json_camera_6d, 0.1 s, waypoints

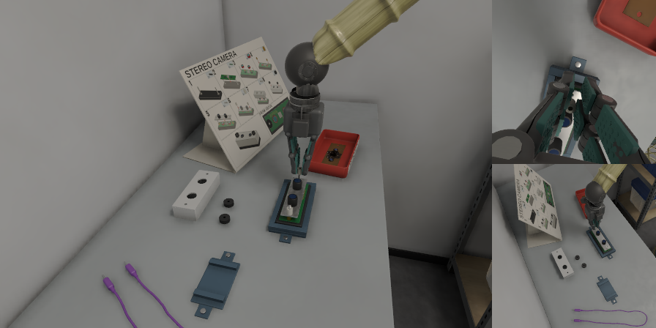R 131 -2 770, 4 84 54, 95 13 -27, 11. Camera 498, -5 -84 -54
{"arm": {"position": [0.131, -0.002, 0.770], "rotation": [0.298, -0.523, 0.799, 0.954, 0.125, -0.274], "gripper": 0.011}}

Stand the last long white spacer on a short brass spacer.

{"arm": {"position": [0.131, 0.006, 0.775], "rotation": [0.289, -0.530, 0.797, 0.956, 0.120, -0.266], "gripper": 0.009}}
